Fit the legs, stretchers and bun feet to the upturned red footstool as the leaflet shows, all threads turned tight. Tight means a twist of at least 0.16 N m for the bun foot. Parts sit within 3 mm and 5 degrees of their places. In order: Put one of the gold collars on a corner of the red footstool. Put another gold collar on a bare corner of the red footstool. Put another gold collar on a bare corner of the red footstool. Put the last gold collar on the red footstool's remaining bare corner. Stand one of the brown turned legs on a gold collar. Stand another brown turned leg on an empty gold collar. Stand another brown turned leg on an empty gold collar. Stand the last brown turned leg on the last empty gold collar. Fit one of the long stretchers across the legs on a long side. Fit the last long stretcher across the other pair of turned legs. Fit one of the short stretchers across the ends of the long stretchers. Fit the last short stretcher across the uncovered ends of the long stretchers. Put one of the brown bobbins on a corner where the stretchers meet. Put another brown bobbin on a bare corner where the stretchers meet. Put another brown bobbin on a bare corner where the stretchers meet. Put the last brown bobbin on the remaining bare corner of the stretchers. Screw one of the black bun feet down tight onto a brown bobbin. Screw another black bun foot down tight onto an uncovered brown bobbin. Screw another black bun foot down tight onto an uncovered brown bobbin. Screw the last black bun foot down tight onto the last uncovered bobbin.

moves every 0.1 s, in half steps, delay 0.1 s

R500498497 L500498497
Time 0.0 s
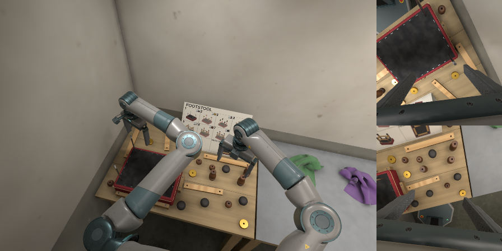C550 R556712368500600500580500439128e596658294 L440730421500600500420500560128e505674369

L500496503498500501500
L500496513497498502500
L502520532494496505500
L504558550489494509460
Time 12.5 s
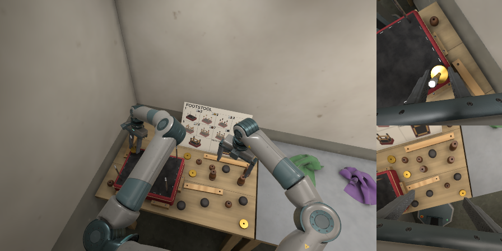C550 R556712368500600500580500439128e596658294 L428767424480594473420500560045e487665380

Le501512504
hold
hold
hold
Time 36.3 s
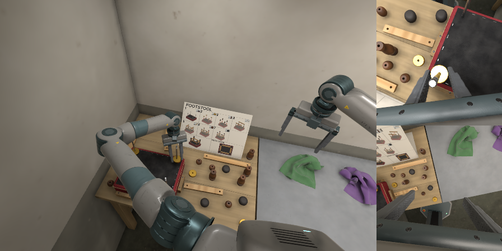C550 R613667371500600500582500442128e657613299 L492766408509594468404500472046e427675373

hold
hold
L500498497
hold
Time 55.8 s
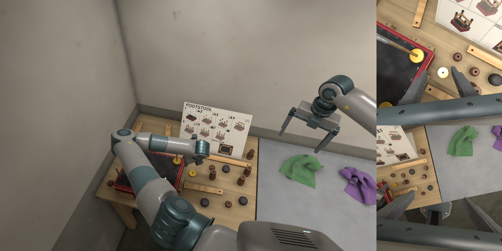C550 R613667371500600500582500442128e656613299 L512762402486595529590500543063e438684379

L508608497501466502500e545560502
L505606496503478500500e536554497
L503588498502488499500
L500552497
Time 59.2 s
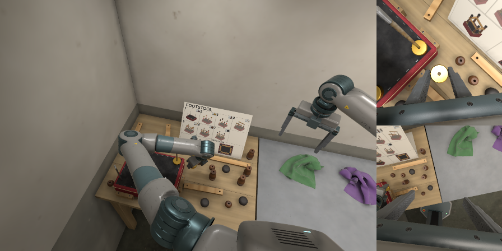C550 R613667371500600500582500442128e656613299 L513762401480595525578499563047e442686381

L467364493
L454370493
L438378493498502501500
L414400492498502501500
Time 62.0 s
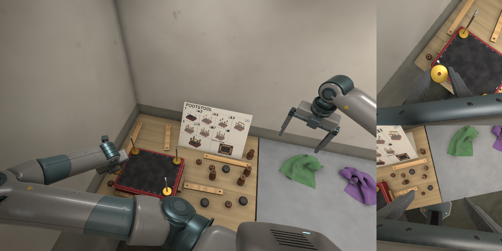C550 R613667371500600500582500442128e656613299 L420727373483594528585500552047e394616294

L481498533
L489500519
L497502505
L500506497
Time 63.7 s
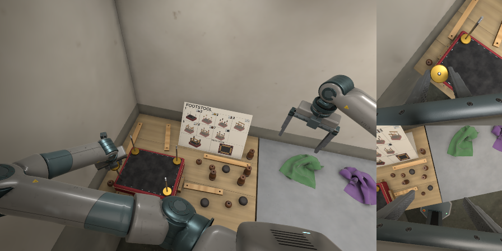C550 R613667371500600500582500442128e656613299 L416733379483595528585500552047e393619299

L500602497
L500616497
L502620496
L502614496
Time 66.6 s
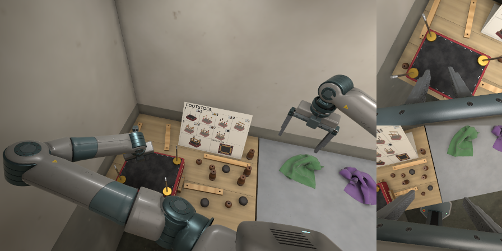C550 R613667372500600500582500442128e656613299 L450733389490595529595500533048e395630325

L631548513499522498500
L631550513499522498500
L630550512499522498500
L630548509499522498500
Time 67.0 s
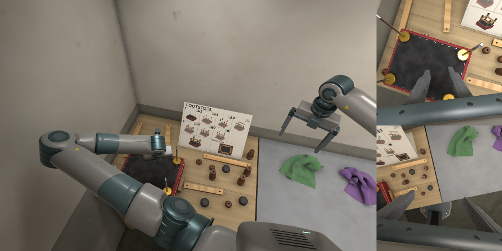C550 R613667371500600500582500442128e656613299 L472742392494596529598500519048e402645346

L630548506498522501500
L632548505498524501500
L632548505500524500500
L631548503499522498500e599586580
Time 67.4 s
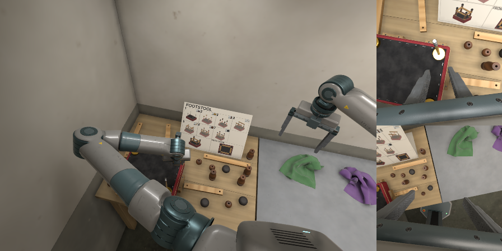C550 R613667371500600500582500442128e656613299 L494751394498596528600500506048e415663365

L629548502499522498500
L631548501499522498500
L630548499500522500500
L630548496500522500500
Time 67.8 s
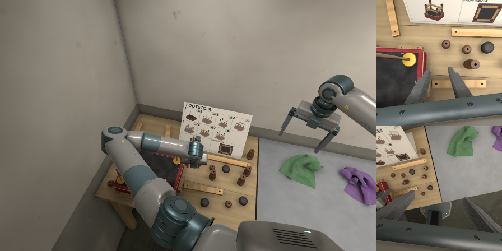C550 R613667371500600500582500442128e656613299 L517759395502596527600500493048e432677377

L626546497500522500500
L610538497499518498500
L584528497499514498500
L552516497500510500500
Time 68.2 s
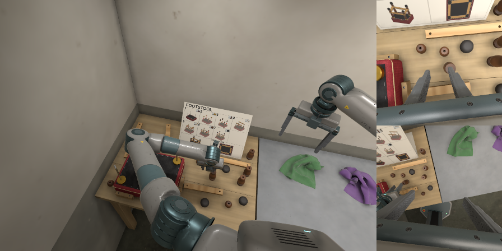C550 R613667371500600500582500442128e656613299 L538768395505597526598500480048e451690384

hold
hold
hold
hold
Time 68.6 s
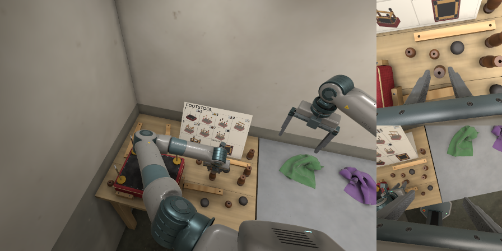C550 R613667371500600500582500442128e656613299 L545770395506597525597500476048e457693386

hold
L500510497e504500502
L499524498
L499534498
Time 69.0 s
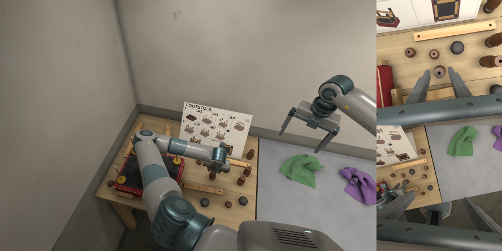C550 R613667371500600500582500442128e656613299 L545771395506597525597500476048e457693386

L500534497
L500522497
hold
hold
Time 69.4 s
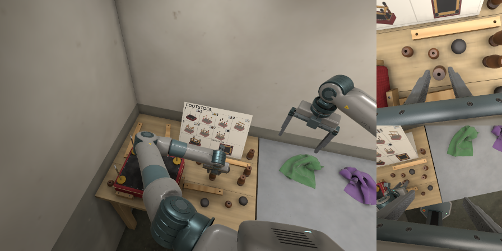C550 R613667371500600500582500442128e656613299 L545777395506597525597500476048e458695385

L499500496500500500460
L500500497500500500460
L500498497500500500460
hold
hold
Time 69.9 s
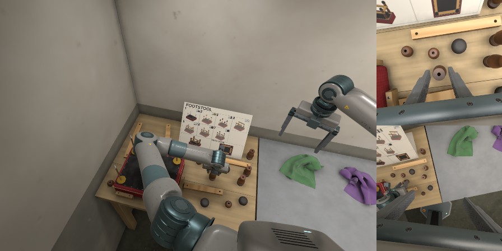C550 R613667371500600500582500442128e656613299 L545777395506597525597500476048e457695385

L500498497500500500460
hold
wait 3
L500472497
L499444498
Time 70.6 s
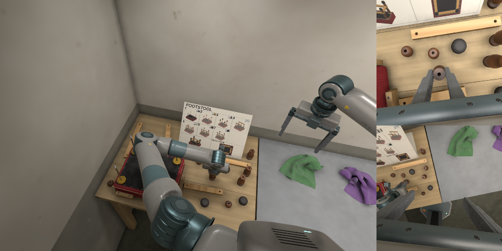C550 R613667371500600500582500442128e656613299 L545777395506597525597500476031e457695385

L499404498
L496378498e494444518
L493362498e491434520
L487356500
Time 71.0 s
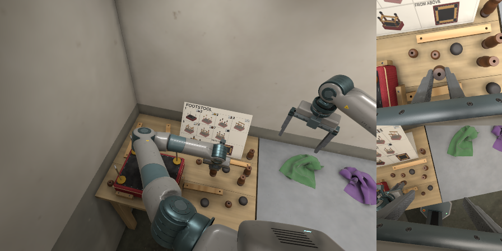C550 R613667371500600500582500442128e656613299 L544761395507597525597500476031e456689387

L480358501
L474358503
L464360503
L454362506
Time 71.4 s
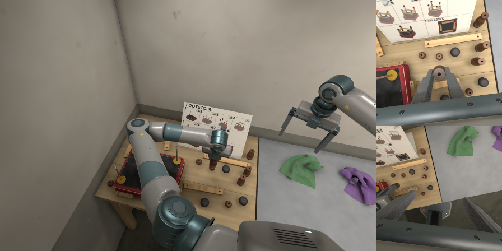C550 R613667371500600500582500442128e656613299 L541737396507597525597500476031e453678389

L439370507
L425380511e430432474
L404398515
L390418519
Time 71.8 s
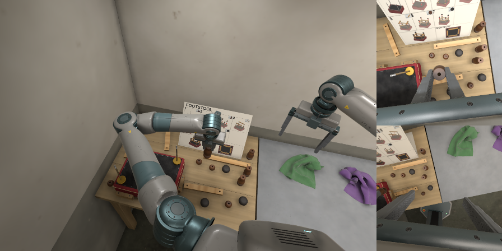C550 R613667371500600500582500442128e656613299 L530715398506597525597500476031e444666387

L375446520
L367472522
L362490523
L361502524
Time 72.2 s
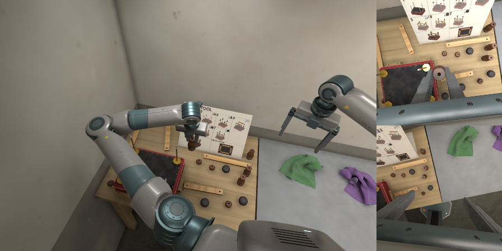C550 R613667371500600500582500442128e657612299 L508707402506597525597500476031e424657374

L361504524e404460385
L359506522e413464385
L359508522
L361508524
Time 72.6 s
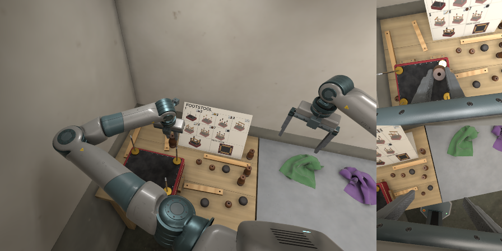C550 R613667371500600500582500442128e657613299 L484708407506597524597500476031e406650354

L359508522
L359508522501498502500
L358508524e468480421
L359508525e475488433
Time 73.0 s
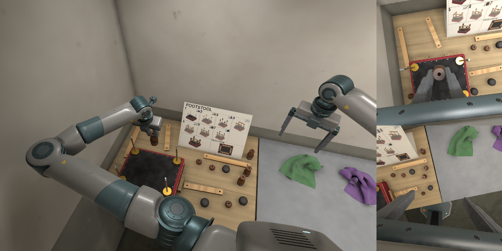C550 R613667371500600500582500442128e656613299 L460710411506597525597500476031e396644336

L361508524e481492444
L364508521e485490453
L381506518e490492465
L406504513e494498479
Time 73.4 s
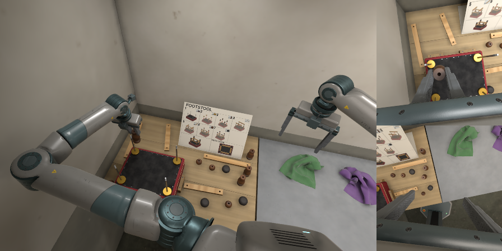C550 R613667371500600500582500442128e657613299 L436712416506597525597500476031e392642325

L444500506
hold
L494496499
hold
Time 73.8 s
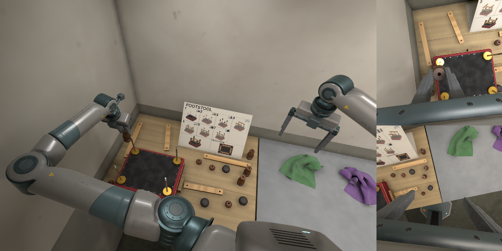C550 R613667371500600500582500442128e657613299 L427713418506597525597500476031e391642321

hold
hold
L505498516
L512498534
L515498542
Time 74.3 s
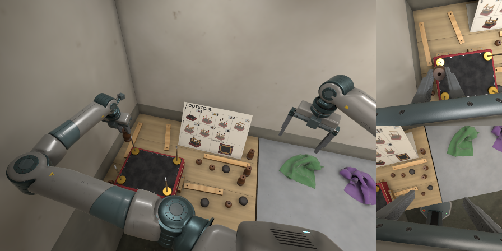C550 R613667371500600500582500442128e657613299 L427713419506597525597500476031e392642322

L512498534
L507500518
L501502504
L500504497
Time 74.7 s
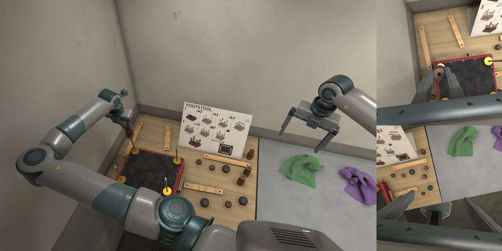C550 R613667372500600500582500442128e657613299 L429713425506597525597500476031e394643329

L499508496502500499500
L500512497
L500512497
L500508497
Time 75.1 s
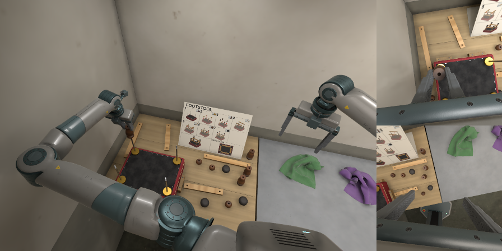C550 R613667371500600500582500442128e657613299 L429715425506597525597500476031e394643329

hold
hold
hold
L502518496
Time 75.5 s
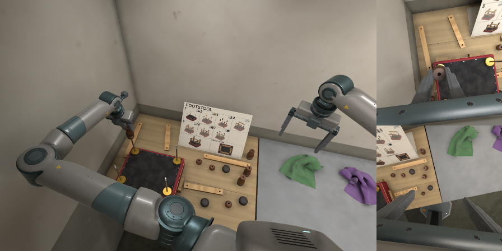C550 R613667371500600500582500442128e657613299 L429716425506597525597500476031e394643329

L500542497
L502572499
L500592497e506516521
L500606497
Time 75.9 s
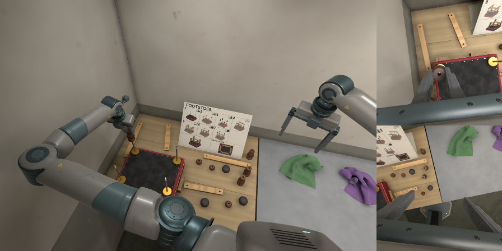C550 R613667371500600500582500442128e657613299 L429725426506597525597500476031e394643329

L502610496
L502604496
L502594496
L502572496
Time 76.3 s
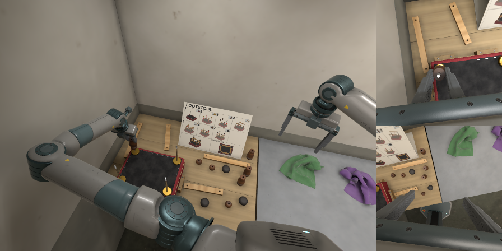C550 R613667371500600500582500442128e657613299 L429744425506597525597500476031e395646334

L501548494500500500514
L502524496
hold
hold
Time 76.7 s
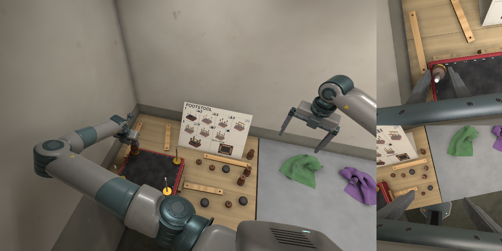C550 R613667371500600500582500442128e657613299 L429752425506597525597500476045e397647337

hold
hold
L499474498
L500446497e493498485
L500406497e489494473
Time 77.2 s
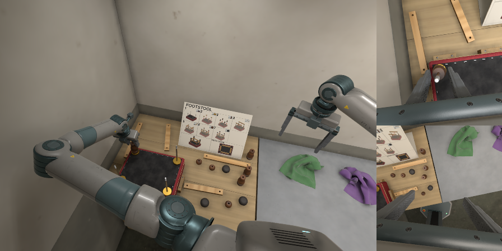C550 R613667371500600500582500442128e657613299 L429751425506597525597500476045e397647337

L502380496e488490469
L512366496e491490476
L529368498e497490490
L564390500e506498513
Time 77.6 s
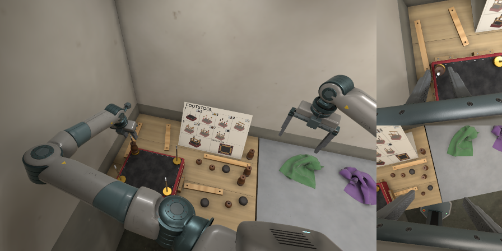C550 R613667371500600500582500442128e657613299 L430731425506596525597500476045e395645332

L595420501e516508539
L622458503e523518558
L633488504
L638512503
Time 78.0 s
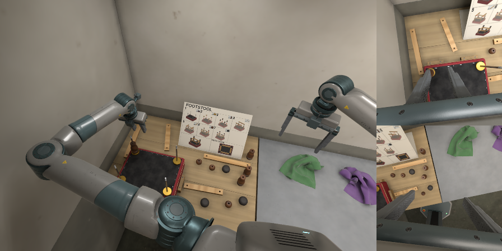C550 R613667371500600500582500442128e656613299 L446719426506597525597500476045e396646335

L636524501500500500503
L636532501
L636536501
L636538501
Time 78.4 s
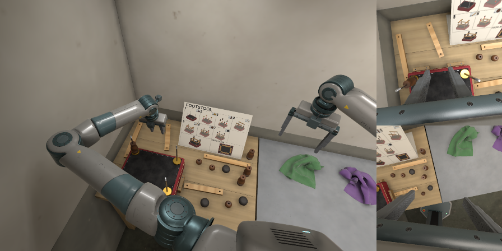C550 R613667371500600500582500442128e656613299 L469723427506597525597500477048e403650349

L636538501
L635538503
L634538501
L636538501e591546586
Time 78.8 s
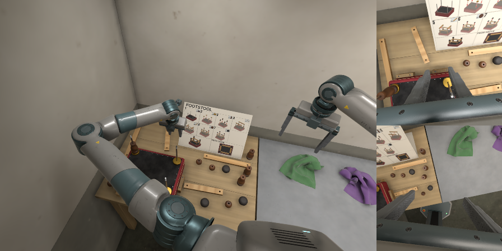C550 R613667371500600500582500442128e656613299 L492730428506597525597500477048e414657364

L636536501e600540584
L635536503e606542579
L635536503
L634538501
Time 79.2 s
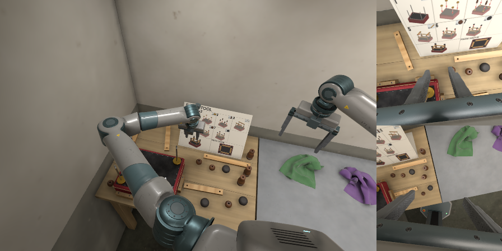C550 R613667371500600500582500442128e656613299 L516737429506597525597500477048e430664378

L635538503
L635536503
L636536501
L636536501e629536540
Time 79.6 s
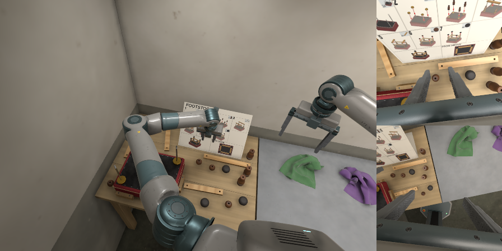C550 R613667371500600500582500442128e656613299 L539744430506597525597500477048e450672389

L634538501
L634536501
L634536501
L634538501
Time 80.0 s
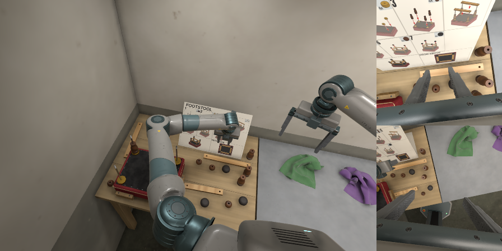C550 R613667371500600500582500442128e656613299 L562751430506597525597500477048e472679395

L635538503
L635538503
L635540503
L632542502
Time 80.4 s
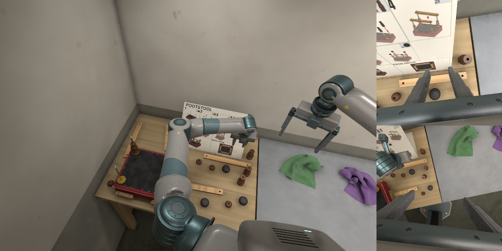C550 R613667371500600500582500442128e656613299 L585758431505597524597500477048e495684396

L626546502
L597548500
L564548500
L530534499
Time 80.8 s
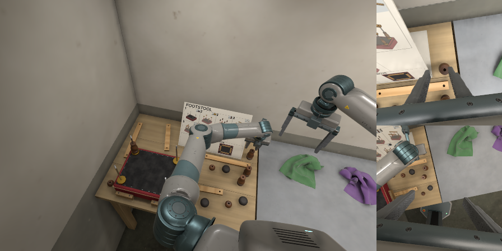C550 R614667371500600500582500442128e656612299 L605767431505597524597501477048e518688391

hold
hold
hold
hold
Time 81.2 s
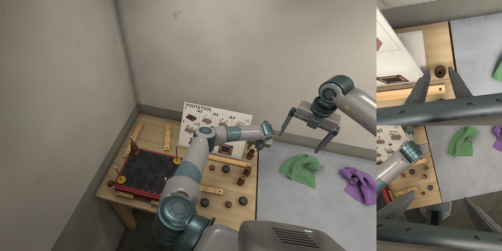C550 R613667371500600500582500442128e656612299 L607770432506597525597500477048e523691389

hold
L502510499
L502524499
L502534496
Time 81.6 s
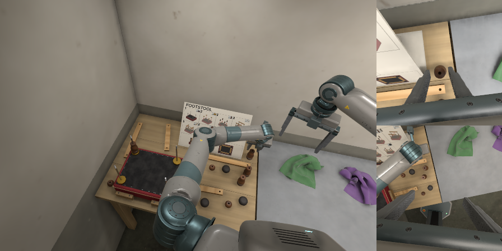C550 R613667371500600500582500442128e656612299 L608771432506597525597500477048e523691389

L500534497
L500522497
hold
hold
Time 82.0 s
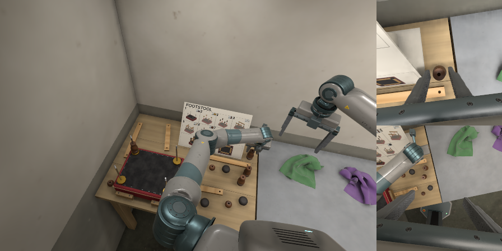C550 R613667371500600500582500442128e656613299 L608777432506597525597500476048e524694388

L498498497500500500460
L499498498500500500460
L499498498500500500467
hold
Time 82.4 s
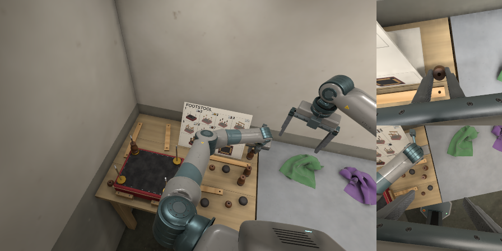C550 R613667371500600500582500442128e656612299 L608777432506597525597500476031e524694388

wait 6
L499498498
hold
hold
L498476497
L498448497
L496410498
L492384496
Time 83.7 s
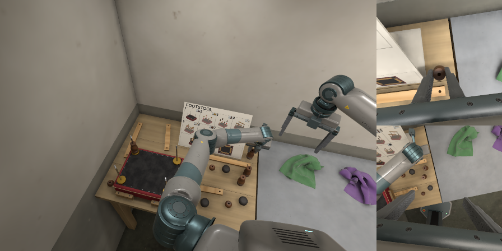C550 R614667371500600500582500442128e656613299 L608774432506597525597500477031e523693389

L471374490
L448378483e441440532
L420396477
L401412472
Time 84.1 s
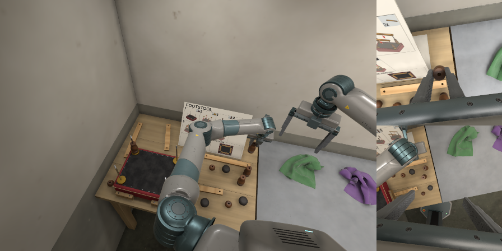C550 R614667371500600500582500442128e656613299 L604755431506596526597500476031e516683394

L385430468
L377442465
L372450464
L372452464
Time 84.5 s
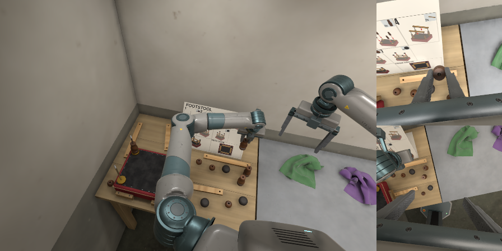C550 R613667371500600500582500442128e656613299 L586741426507596526597500476031e496677397

L372454464
L372454464
L372454464
L373454463
